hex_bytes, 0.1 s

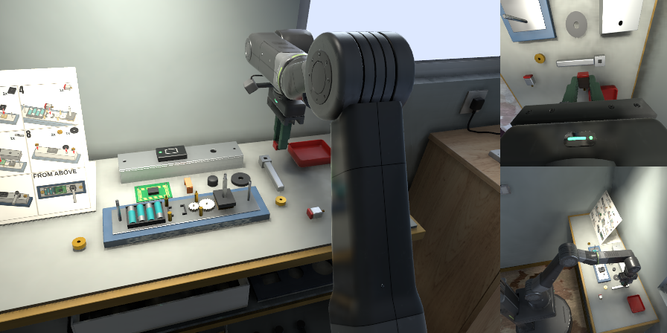R 107 480 795, 0 100 -1, -31 1 95, 21. Base. Camera 587, 4 58 82, 100 -7 0

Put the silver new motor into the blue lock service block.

6C987C84C800800800FFF800800800
